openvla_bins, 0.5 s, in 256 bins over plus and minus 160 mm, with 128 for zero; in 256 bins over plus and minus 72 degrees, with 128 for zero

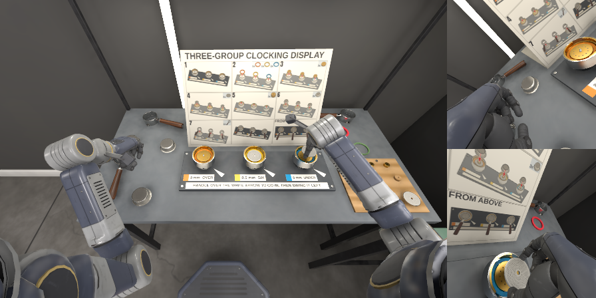R 324 3 709, 0 60 80, 65 -61 46, 30, tips 14 15 124, 16 77 126, 6 44 68, -10 41 60, -22 40 55. L -293 44 640, 0 60 80, -19 79 -58, 4, tips 18 -33 106, 18 -61 108, 7 -43 74, -10 -40 66, -21 -39 60. Base. Head 0 53. Camera 659, 0 -60 -80

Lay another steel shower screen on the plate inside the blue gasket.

126 129 132 128 128 128 40 129 128 128 128 128 128 128 128 128 128 128 128 128 128 128 128 128 128 128 128 128 12 128 128 128 128 128 128 128 128 128 128 128 128 128 128 128 128 128 128 128 128
